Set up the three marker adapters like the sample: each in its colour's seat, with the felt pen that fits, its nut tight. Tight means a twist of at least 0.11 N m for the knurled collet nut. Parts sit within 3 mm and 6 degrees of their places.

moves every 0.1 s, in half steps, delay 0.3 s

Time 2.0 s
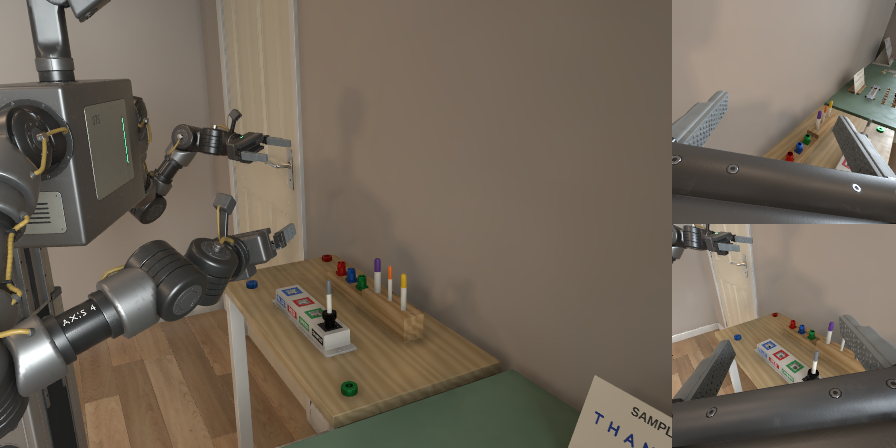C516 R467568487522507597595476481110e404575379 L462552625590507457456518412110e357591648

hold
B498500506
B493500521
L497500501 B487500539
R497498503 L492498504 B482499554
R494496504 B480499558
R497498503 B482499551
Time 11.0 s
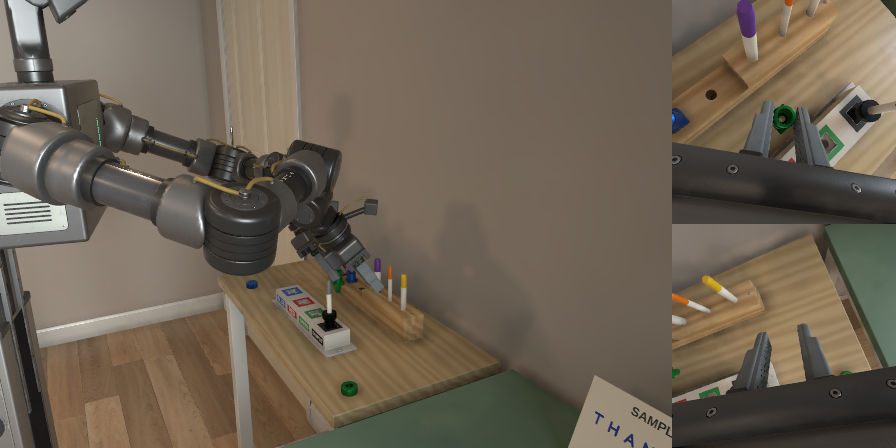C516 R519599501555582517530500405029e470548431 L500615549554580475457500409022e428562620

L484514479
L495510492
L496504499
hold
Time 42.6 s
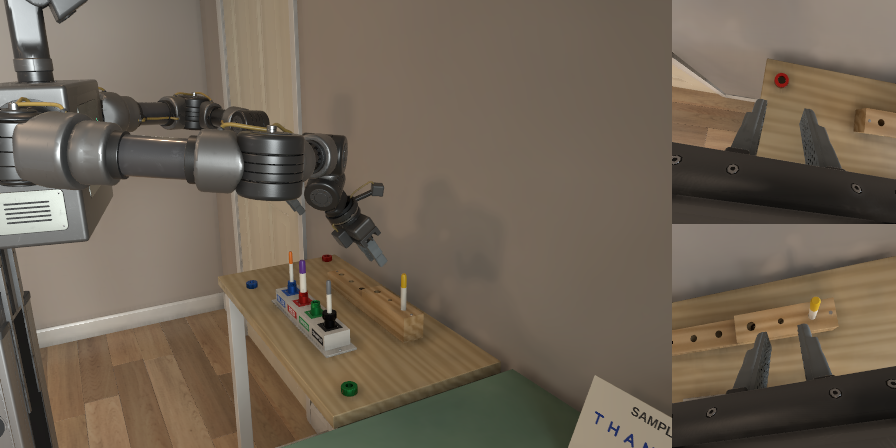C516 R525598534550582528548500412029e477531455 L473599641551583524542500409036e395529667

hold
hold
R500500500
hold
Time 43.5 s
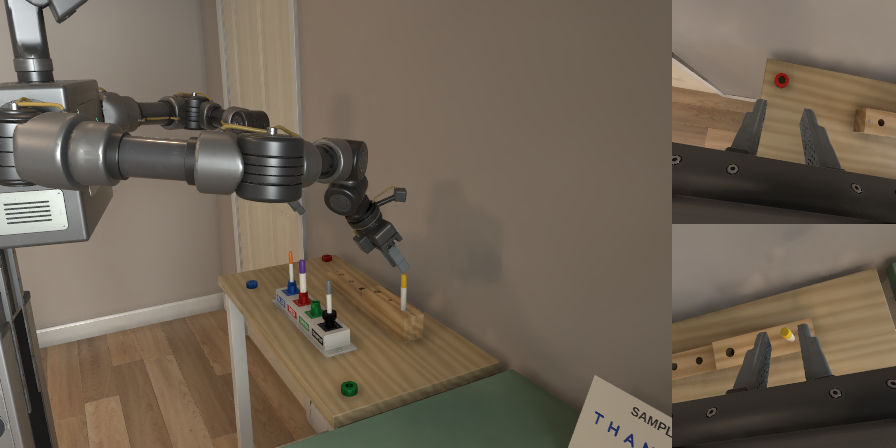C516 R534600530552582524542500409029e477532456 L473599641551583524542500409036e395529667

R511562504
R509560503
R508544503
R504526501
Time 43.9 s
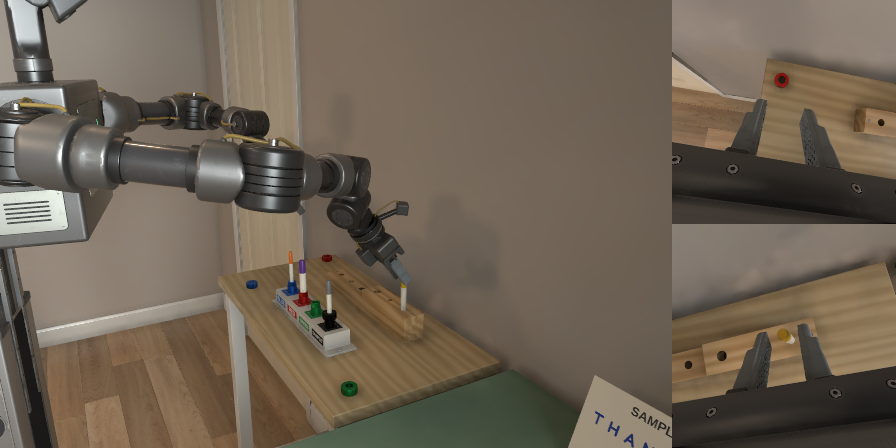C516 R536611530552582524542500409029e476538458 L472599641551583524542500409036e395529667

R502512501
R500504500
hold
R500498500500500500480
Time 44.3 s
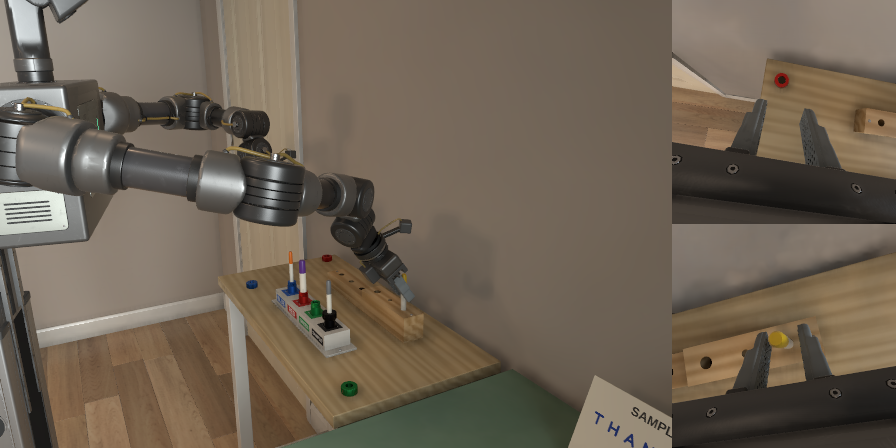C516 R537618531552582524542500409029e476542460 L473599641551583524542500409036e395529667

hold
hold
hold
hold
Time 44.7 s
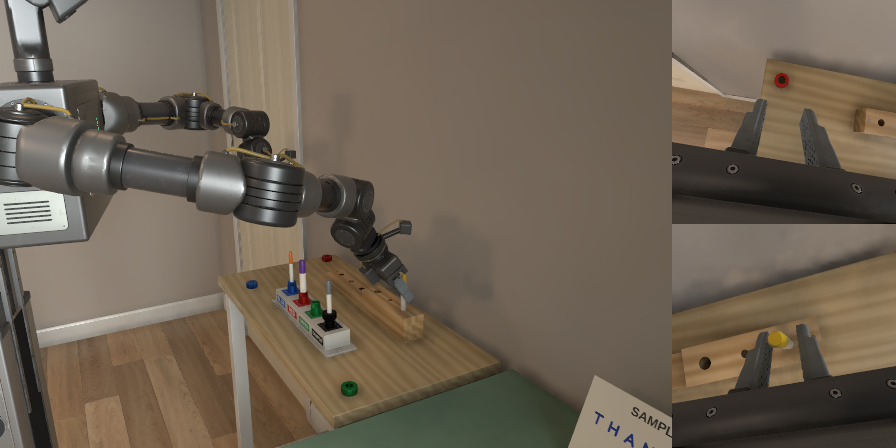C516 R537618531552582524542500409012e476542460 L473599641551583524542500409036e395529667

R500500500500500500497
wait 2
R498484499
R498466499
R501436498
R496420499
R482422502
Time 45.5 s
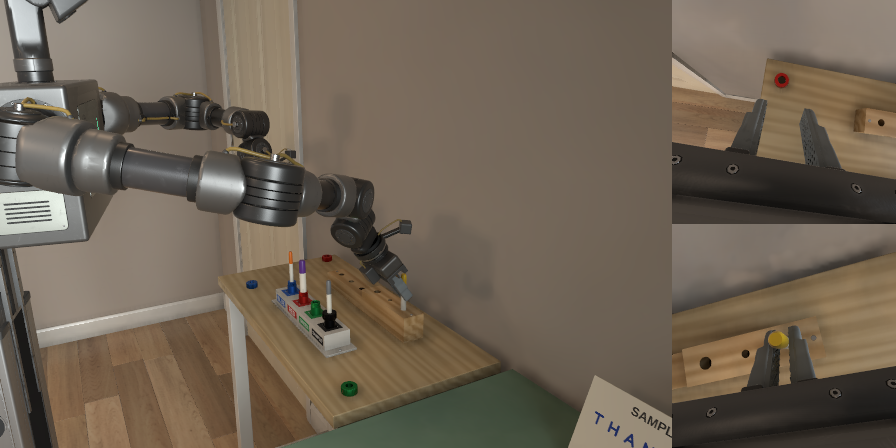C516 R537617531552582524543500409011e476542460 L473599641551583524542500409036e395529667

R462444505 L500500500500500500509
R435464510500496500500e502476482 L508508503
R410478512500490500500e501480479 L516520508
R396492515499488502500e500492487 L532542516
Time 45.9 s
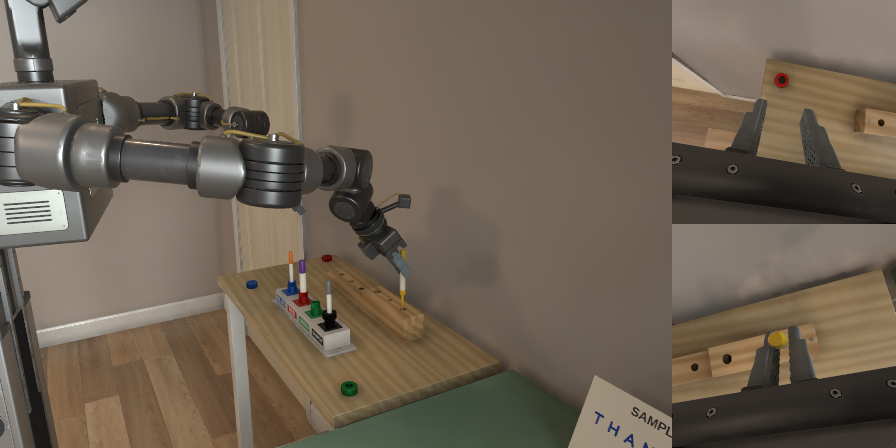C516 R536602531552582524542500409011e477533458 L473599641551583524542500409036e395529667

R395500515499486502500 L549560522
R394504517500486500500 L560574528501500498500
R396508515499486502500 L566582530
R403510514499486502500 L556584527
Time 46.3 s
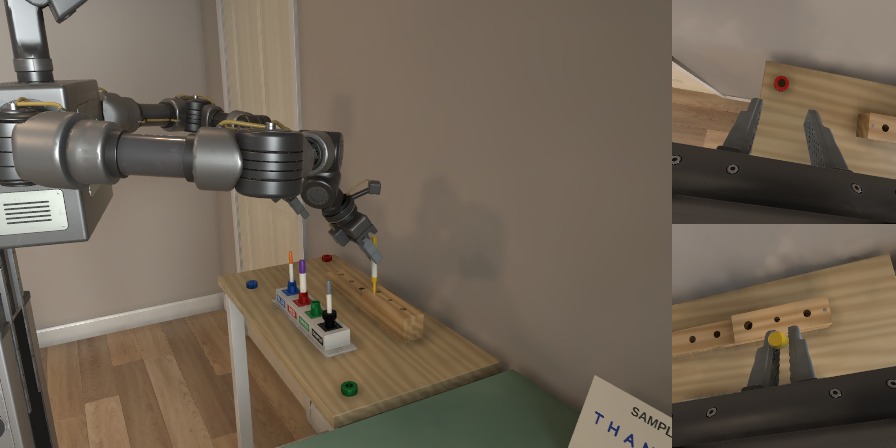C516 R516596534551582528548500412011e477530454 L477605643551583524542500409045e397533666

R419512511499488502500e499492521 L541578521
R442514508e503484520 L524560511
R466512507500496500500e500488517 L511538506
R484508503e502496505 L504518501501500498500
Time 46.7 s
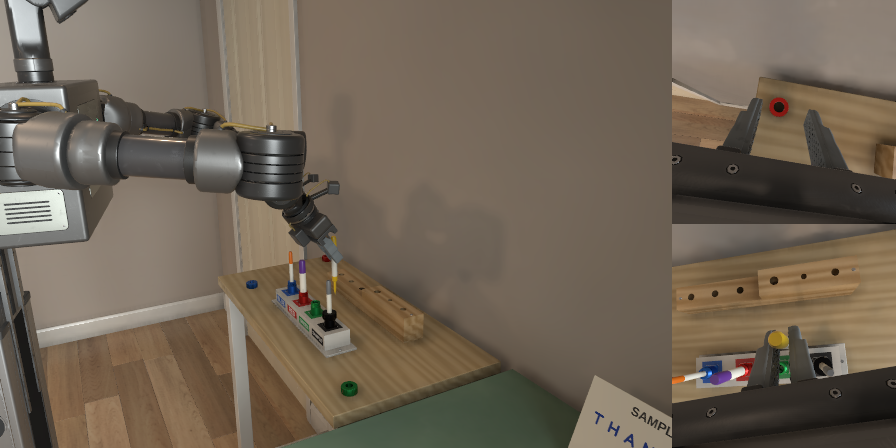C516 R498597536548582532556500417011e477531455 L489620649551583524542500409045e402541661

R494504500499498502500
hold
hold
R501510498 L497508501
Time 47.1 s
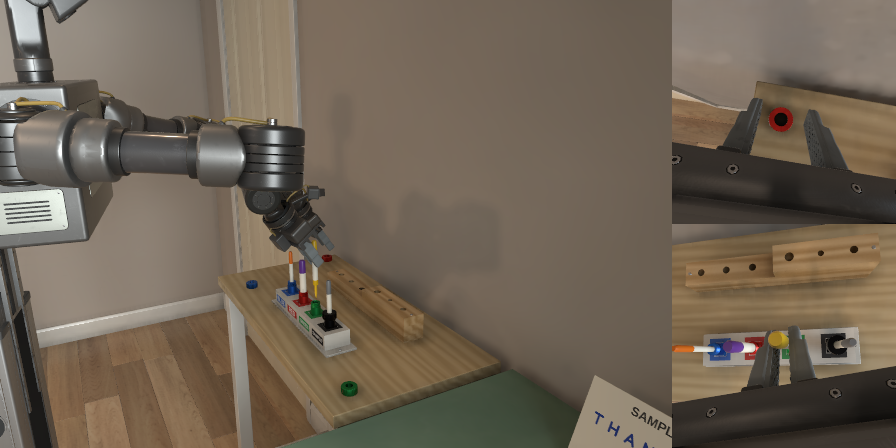C516 R489600538547582534559500419011e477529458 L492629651551582524542500409045e404546659

R498522499 L498518499
R498532499 L501530498
R500534500 L503538499
R501538498 L501534498
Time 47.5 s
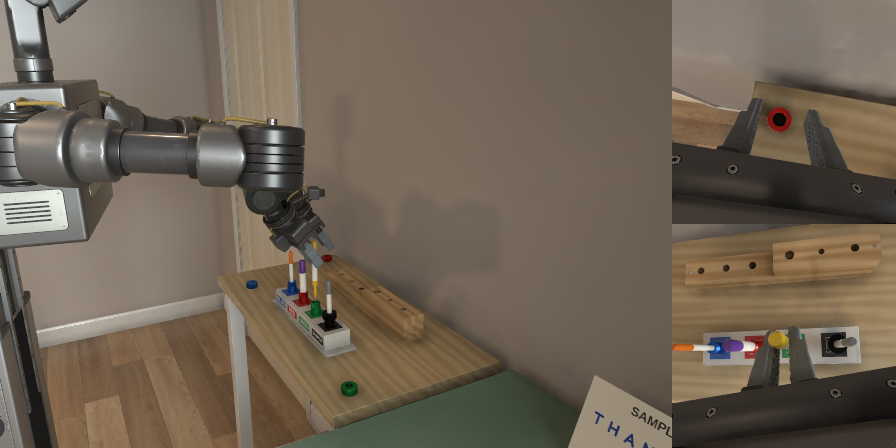C516 R489601537546582534559500419011e477529458 L492629651552582524542500409045e404546658

R500538500 L498524499500500500482
R498538499 L500510500
R498534499
R501530498
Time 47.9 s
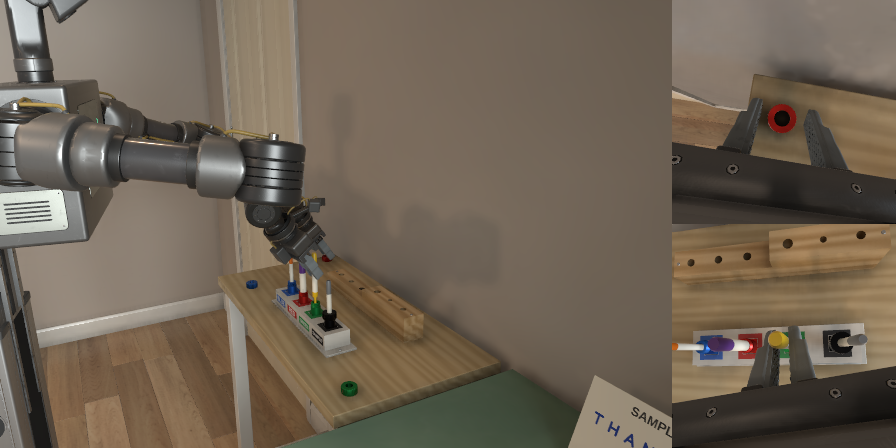C516 R489608537546582534559500419011e477535457 L492637650552582524542500409045e404550657

R501520498
R500510500
L498500499500500500497
R500500500 L498500499500500500506
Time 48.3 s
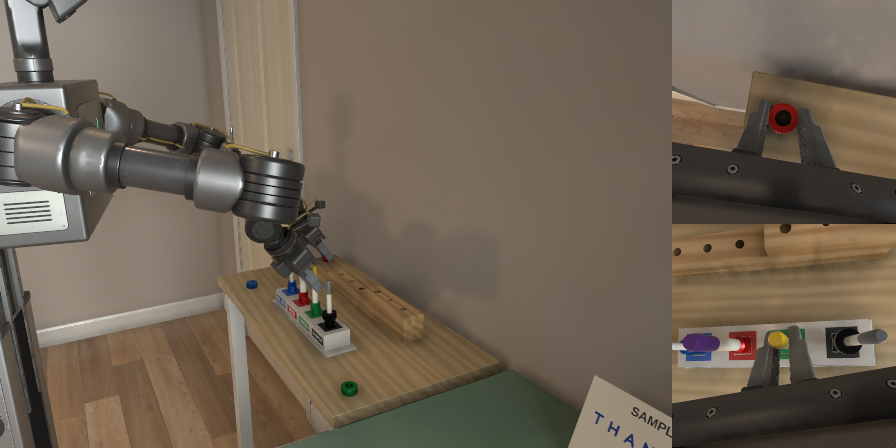C516 R489615537546582534559500419011e476541456 L492638650552582524542500409029e404551656

hold
R500500500500500500518
hold
hold
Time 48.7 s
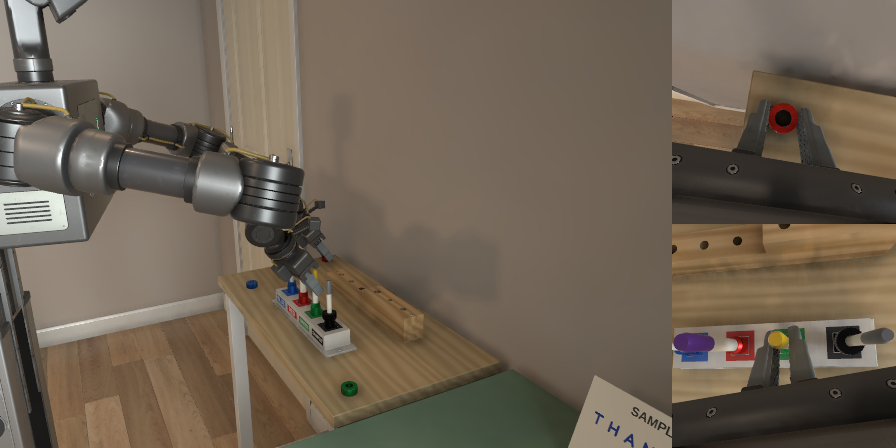C516 R489617537546582534559500420011e476542456 L492638650552582524542500409029e404551656

hold
R500498500 L500498500
R500488500 L500486500
R500472500 L500468500e501474509
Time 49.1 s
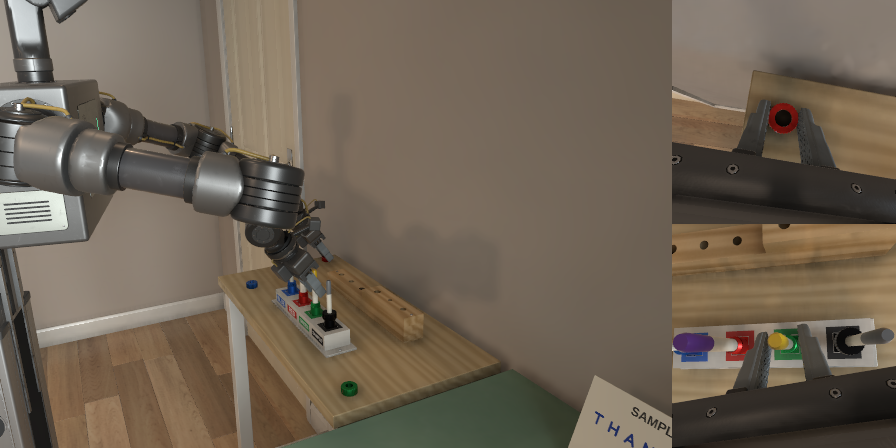C516 R489617537546582534559500420029e476542456 L492638650552582524542500409029e404551656

R498450499 L499440496
R499436496 L498420487
R511436483 L497408467
R524448464500502500500 L494410447500498500500
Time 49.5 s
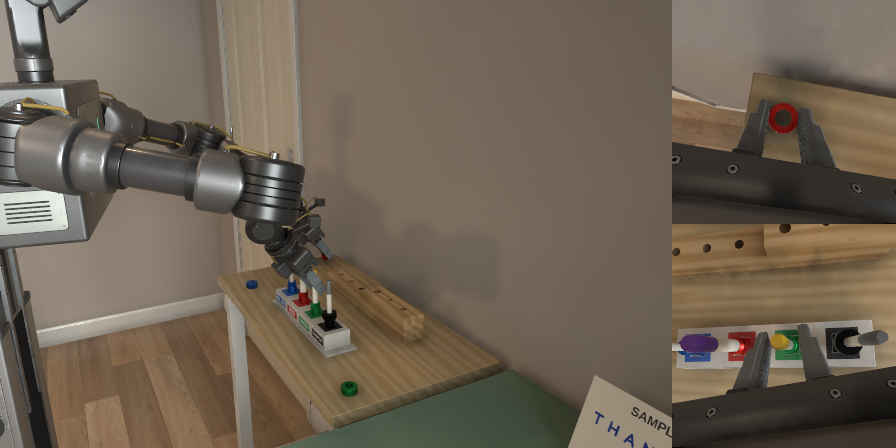C516 R489614537546582534559500419029e476540456 L492635650552582524542500409029e404549657

R542466437500510500500e498468442 L491424424
R557478414500520500500e496474428 L491444407
R565488404500524500500e489486424 L491462397
R565496402500526500500e487492425 L488474391
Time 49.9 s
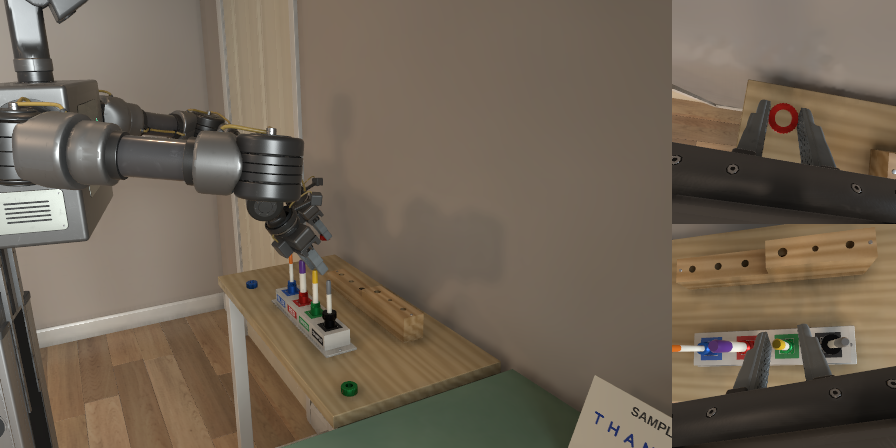C516 R491602534546582534559500419029e477531453 L491617644552582524542500409029e405540659

R565498404501526498500 L487480389e565480439
R565500404501526498500 L487482389e573452429
R563500402500526500500 L487480389499498502500e576436415
R561500403500526500500 L487480391e573428405
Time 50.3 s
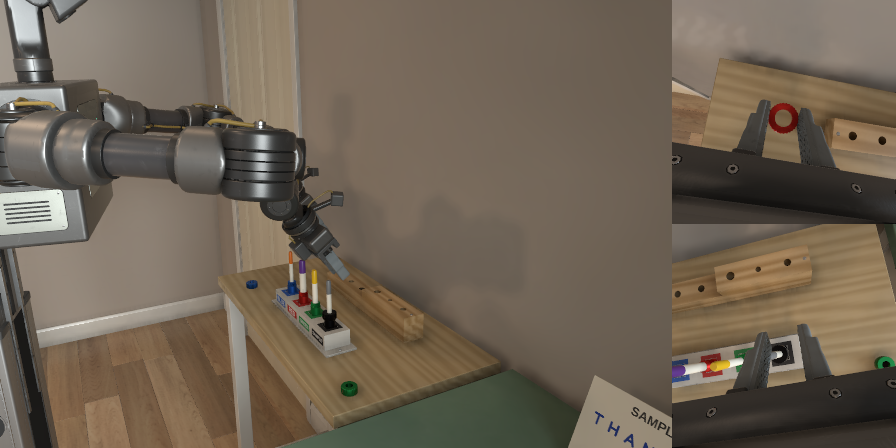C516 R506598513552582525543500410029e474527434 L489608621552582524543500409029e418535649

R557498412498524499500 L487480391e567424392
R550498422498522499500 L486480393e561424380
R535498445500516500500 L486482393e548426375
R523498466501510498500 L486482393e537426364
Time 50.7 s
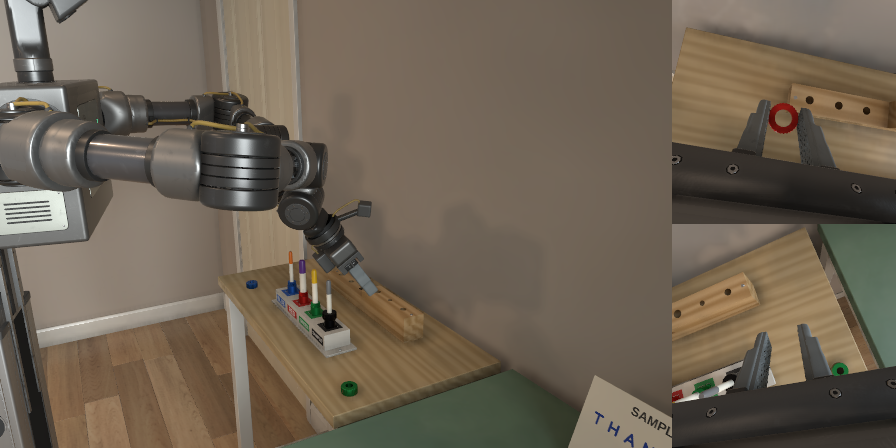C516 R518598495555582517528501404029e471527424 L487604601552582525543500410029e429525636

R510500484 L485482390500498500500e525432362
R502498494 L486482393e514450367
L487490402e507476392
L488500415e504498412
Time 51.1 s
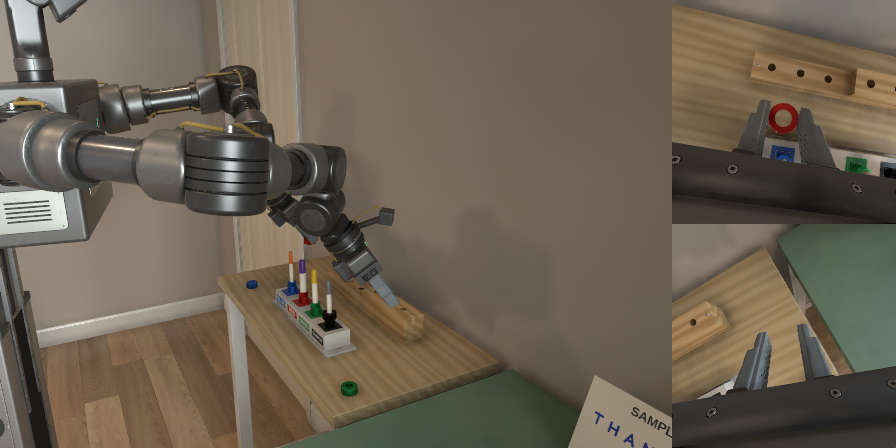C516 R526598482557582509516500401029e469527419 L484600575551582525543500410029e441506602

L493510442
R501500503 L496514469
L498510489
R499500502 L499504497
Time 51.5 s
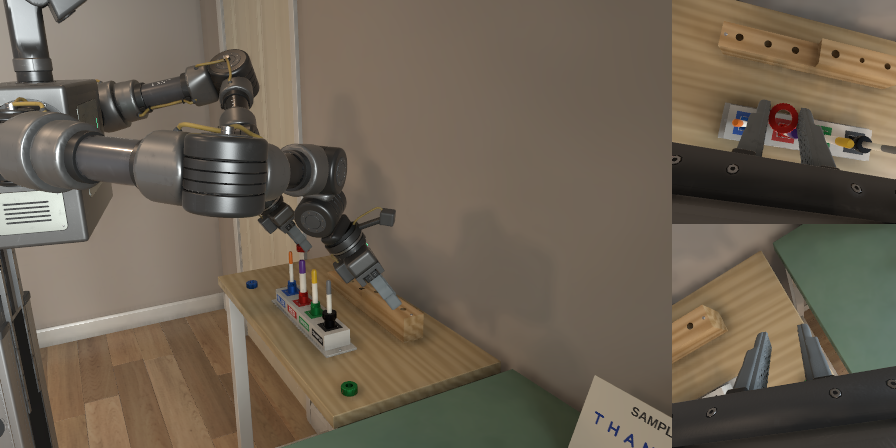C516 R526598482557581509516500401029e469526418 L481598555551582526544500410029e442503583

hold
hold
L500508500
L500518500
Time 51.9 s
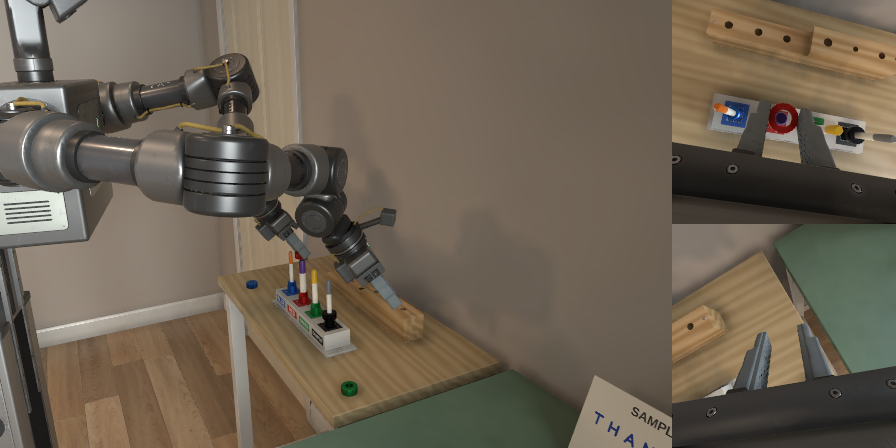C516 R526598482557581509516500401029e469527418 L481600553551582525544500410029e442505581

L500526500
L500532500
L500542500
L499552502
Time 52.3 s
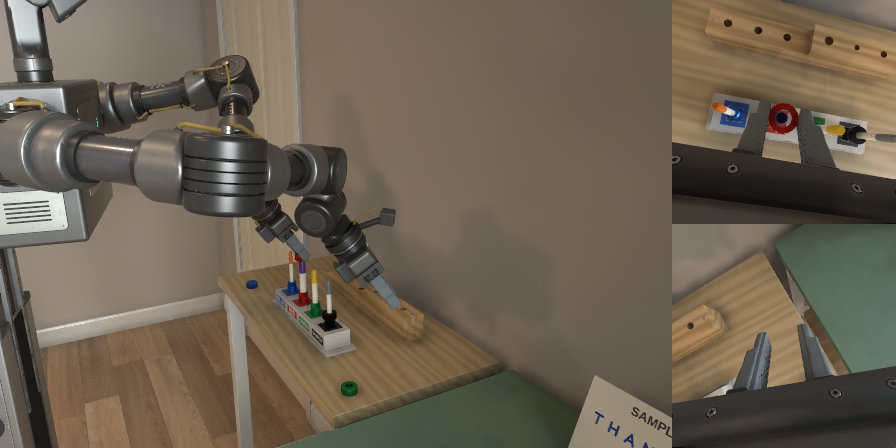C516 R526598482557581509516500401029e469527418 L481602553551582525544500410029e443506581

L499556502
L500556500
L500544500
L498530499
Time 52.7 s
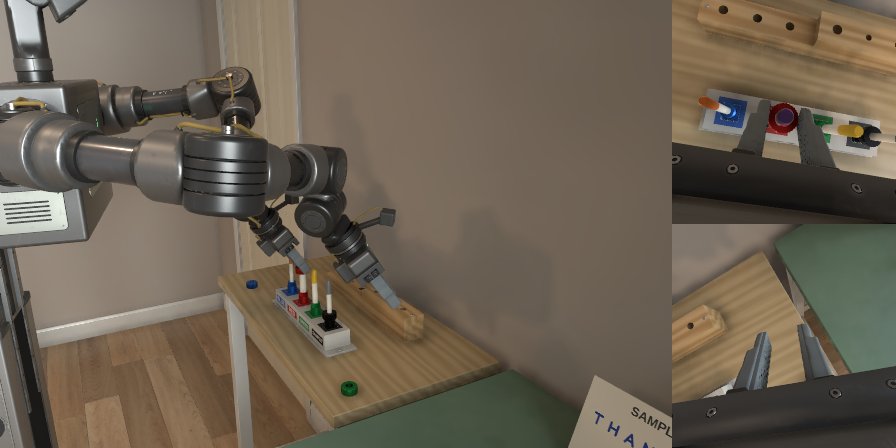C516 R526598482557581509516500401029e469527418 L481611553551582525544500410029e444513580

L498520499e501530509
L498518499e500530511
Le501518509
hold
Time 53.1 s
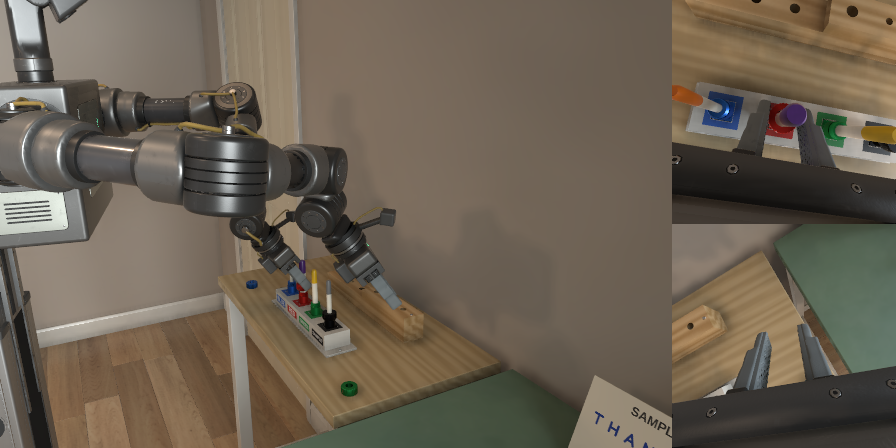C516 R526598482557581509516500401029e469527418 L481620553551582525544500410029e444521579

L500502500
hold
hold
L500502500499500502511
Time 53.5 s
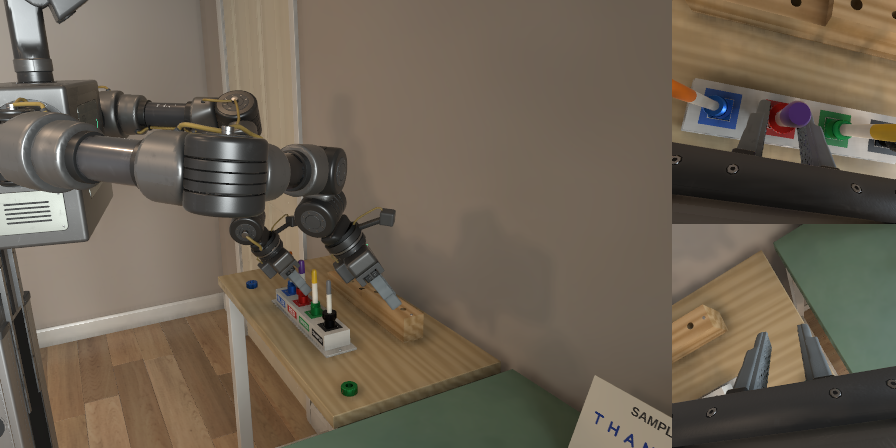C516 R526598482557581509516500401029e469527418 L481622553552582525544500410029e444525581

hold
hold
L499500502
L499500502499500502500
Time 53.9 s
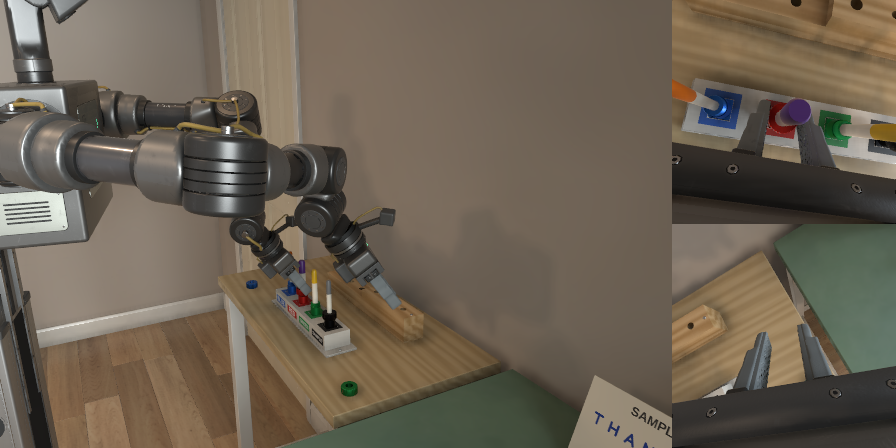C516 R526598482557581509516500401029e469527418 L481622553551582525544500410033e444525581

L497500501491500520500
L498500499482500538500
L498498499476500549500
L496498499475500551500
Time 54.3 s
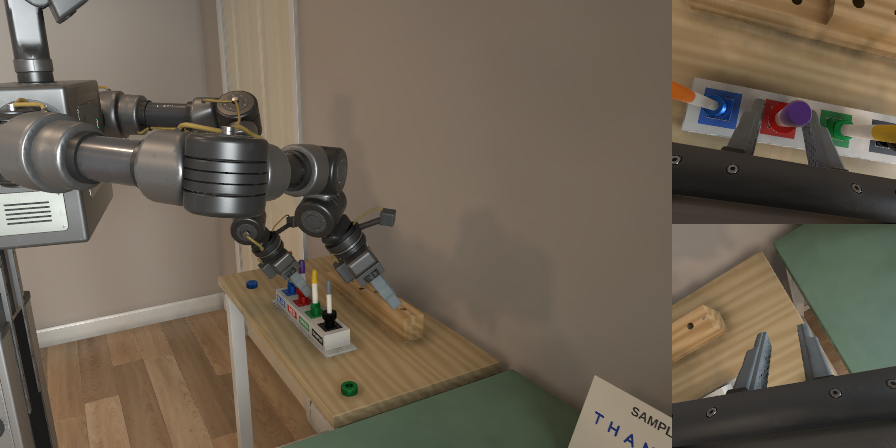C516 R526598482557581509516500401029e469527418 L481623553549584525544501410040e444525583

L494494498475500551500
L493494495475492546500
L497496497481456529500
L498500499492418510500
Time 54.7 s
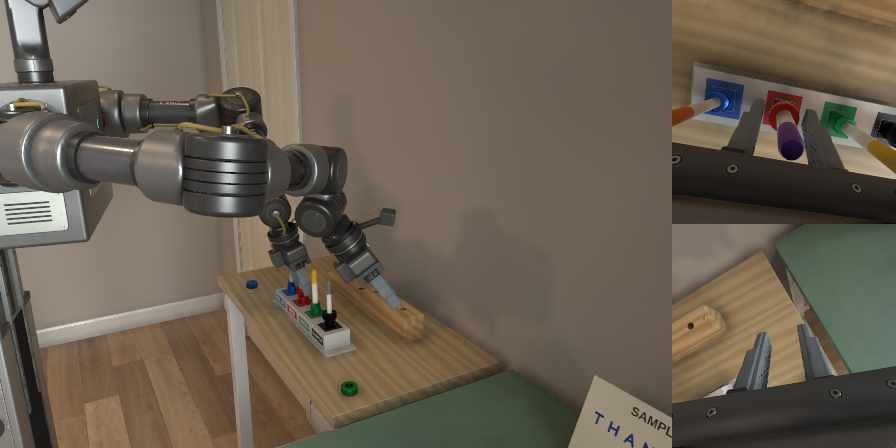C516 R526598482557581509516500401029e469527418 L480623553522597512544501410040e444524592

L498502499497398501500e499524508
L498500499500394500500e499506502
L498502499500394500500e500502500
L500502500500394500500e499500502
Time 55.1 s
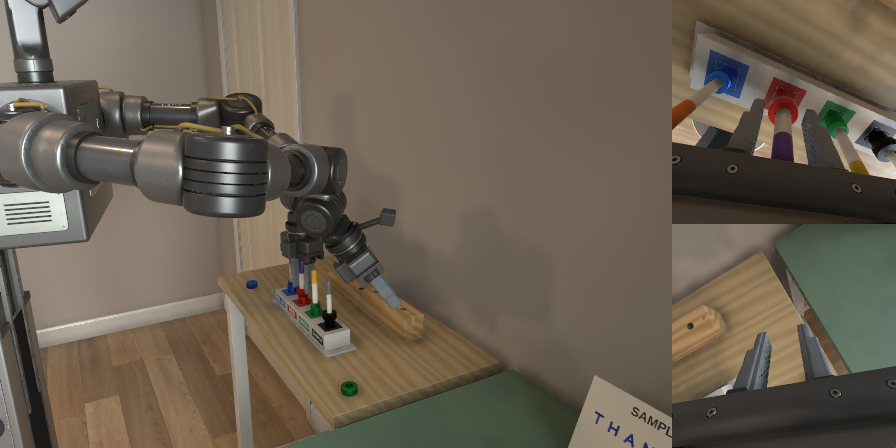C516 R526598482557581509516500401029e469527418 L480622552500600500575500434040e443529595

L500502500500394500500e503502499
L501500503500392500500e502502501
L499500502500394500500e502504501
L500502500500394500500e500506500
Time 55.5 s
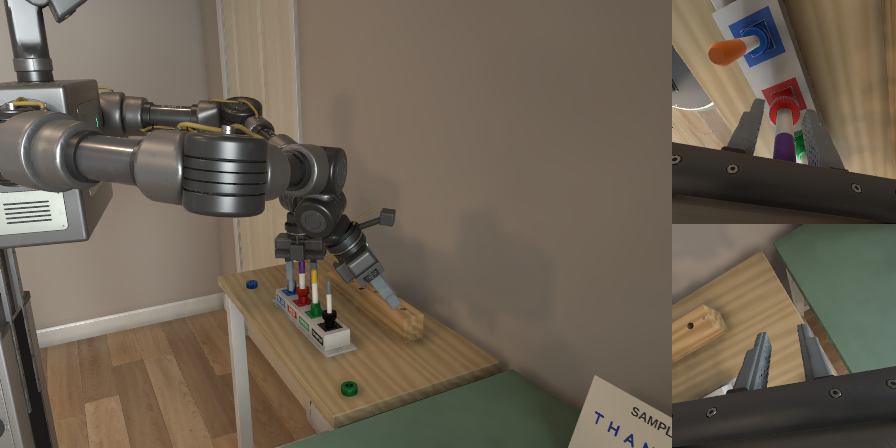C516 R526598482557581509516500401029e469527418 L479622552500600500600500495040e443529595

L500502500500392500500e500502500
L500502500500400500487
L500500500500436500500
L497500501500476500500
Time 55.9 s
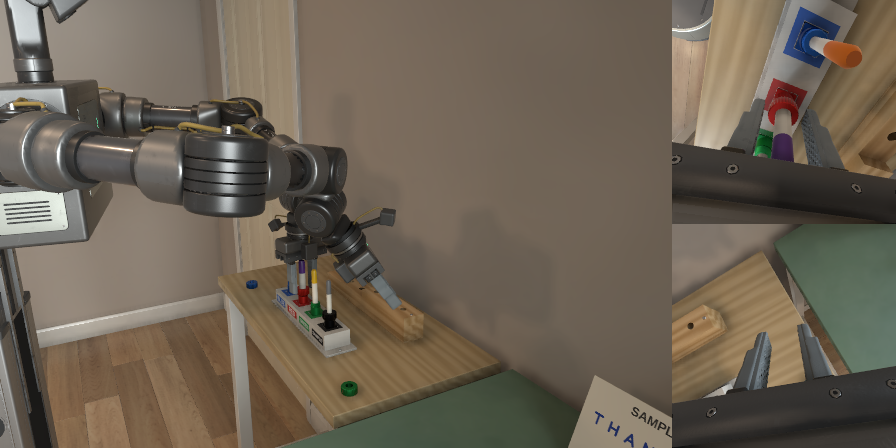C516 R526598482557581509516500401029e469527418 L480623552500600500575500566040e443529595

hold
L500500500500500500497
L500500500
hold
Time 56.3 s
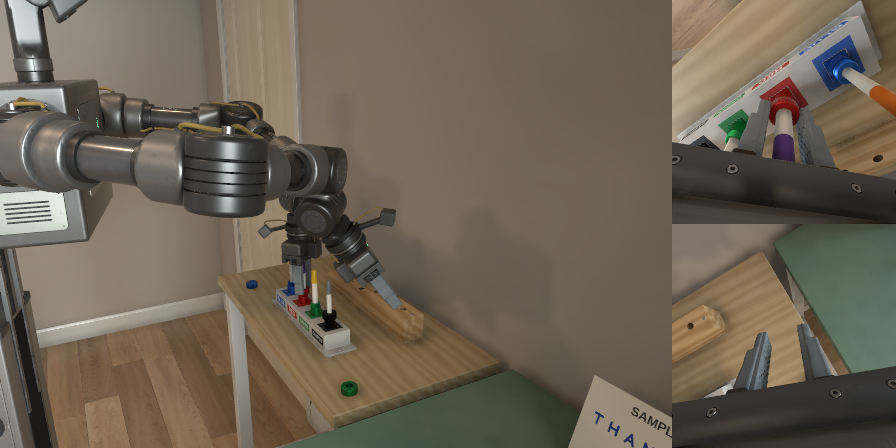C516 R526598482557581509516500401029e469527418 L480623552500600500535500594029e443531596

hold
L500500500500548500500e502482494
L498500499500594500500
L498500499500614500500
L497500501500614500500
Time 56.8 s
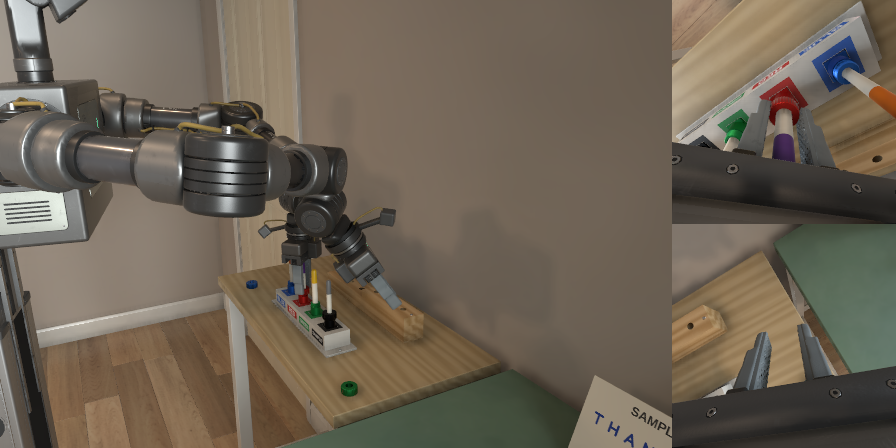C516 R526598482557581509516500401029e469527418 L480623552500600500535500594029e443531595

L497502501500616500500e501466485
L500502500502616501500
L500502500502614501500
L499502502500614500500e502484494
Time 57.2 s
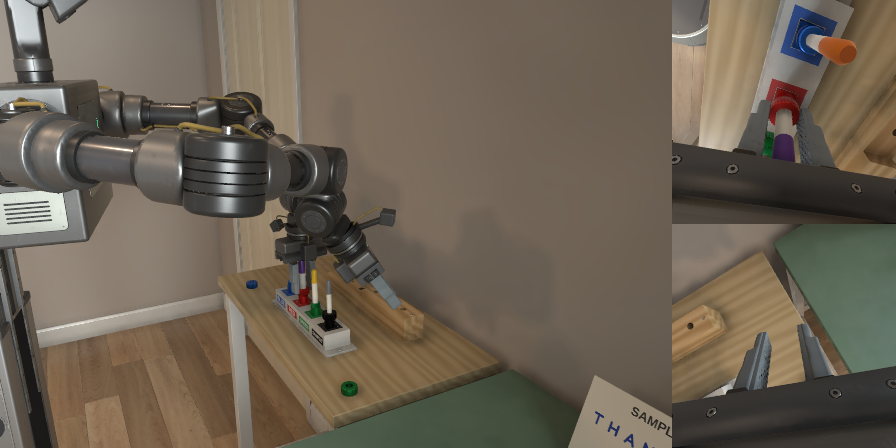C516 R526598482557581509516500401029e469527418 L480623552500600499589500545029e444526594

L499502502500616500500e502494501
L499502502500616500500e502496501
L499502502500616500500e501502503
L500502500500616500500e500506500
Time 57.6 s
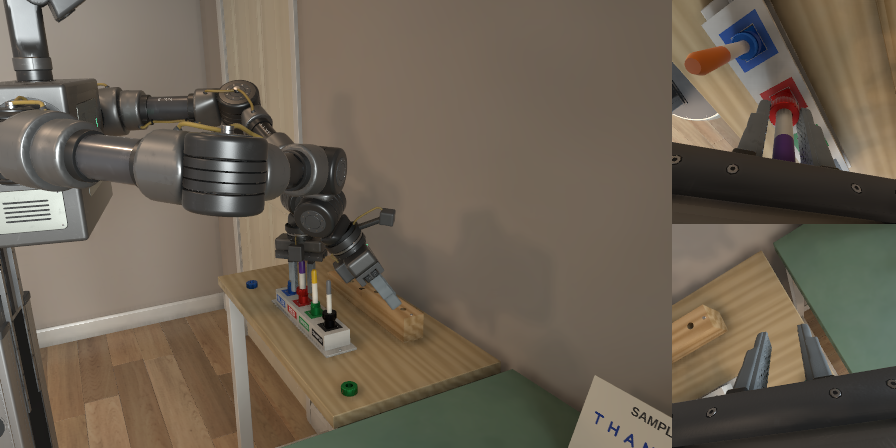C516 R526598482557581509516500401029e469527418 L480623552500600500593500464029e444520590

L500502500500614500500e501506503
L500502500500616500500e501506503
L500502500500614500500e501498498
L500502500500614500500e502498501
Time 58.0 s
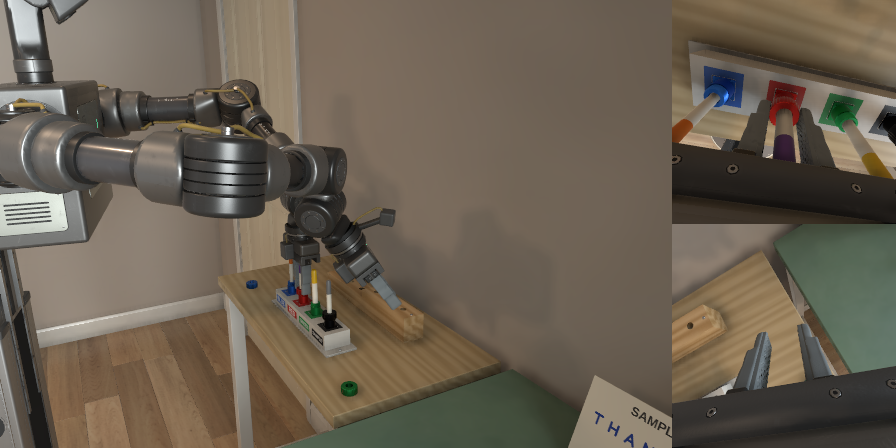C516 R526598482557581509516500401029e469527418 L479623552500600500535500407028e444520590

L500502500500616500500e501502503
L500502500500616500500e500500500
L500502500500616500500e501494498
L500502500500616500500e501500503
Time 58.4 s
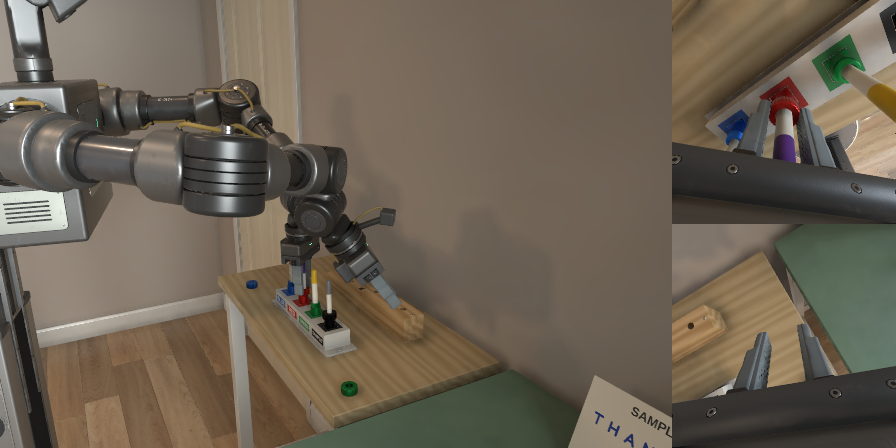C516 R526598482557581509516500401029e469527418 L479623552500600501454501411028e444520590

L500502500500614500500e501504504
L500502500499616502500e500504500
L498502499499616502500e501498498
L498502499500608500500
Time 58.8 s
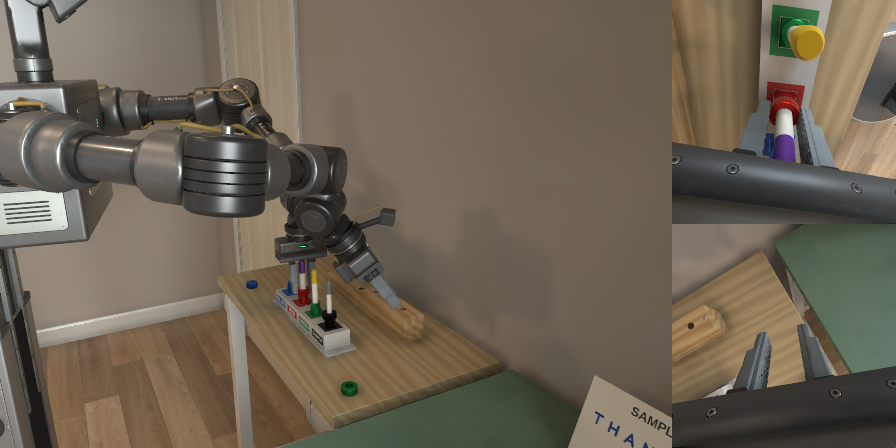C516 R526598482557581509516500401029e469527418 L480623552501600500403501475028e444519590

L498502499500570500500
L498502499500528500500
hold
hold
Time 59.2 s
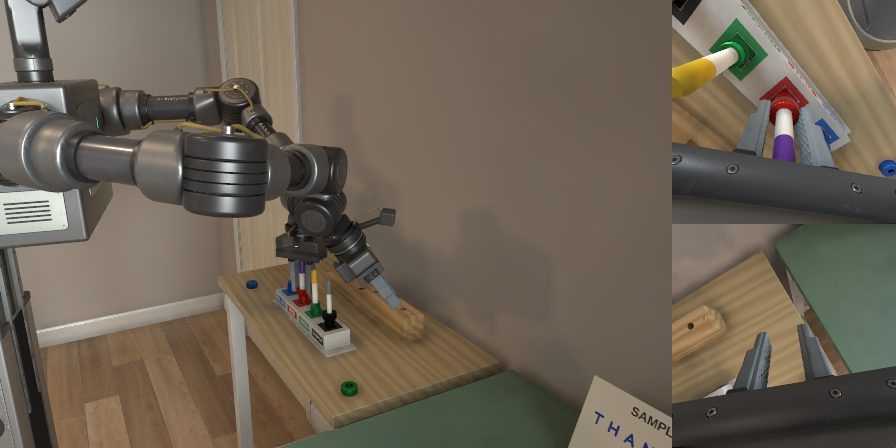C516 R526598482557581509516500401029e469527418 L480623552501600500419501559028e444517589

L498502499499500502508
hold
hold
L498500499500498500500
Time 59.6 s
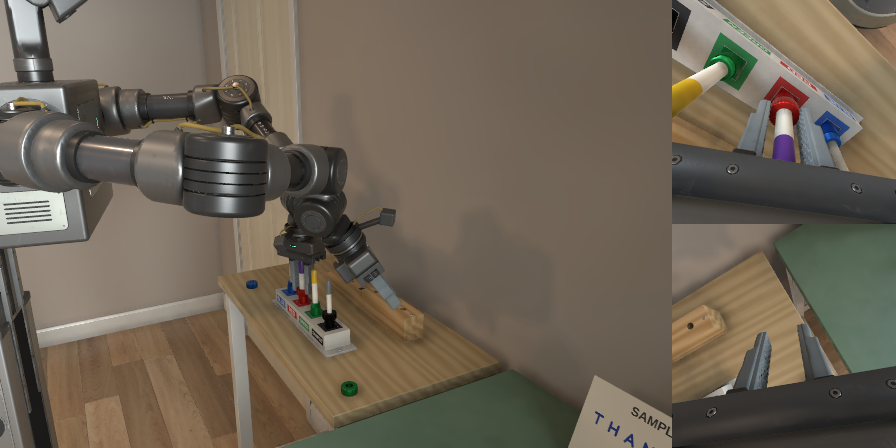C516 R526598482557581509516500401029e469527418 L480623552501600500423501563028e444517589

hold
hold
L502500501500474500500
L502500501500430500500
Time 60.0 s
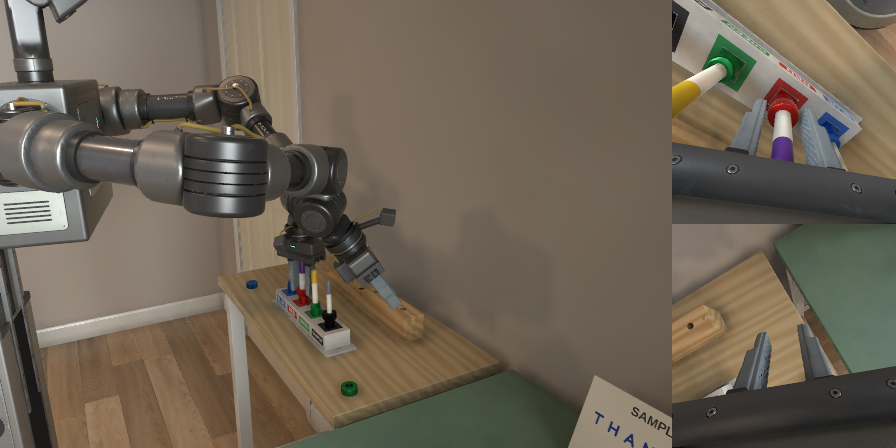C516 R526598482557581509516500401029e469527418 L479623552500600500422500563036e444517589

L500500500500398500500
L498500499500386500500
L500500500500384500500
L500500500500384500500
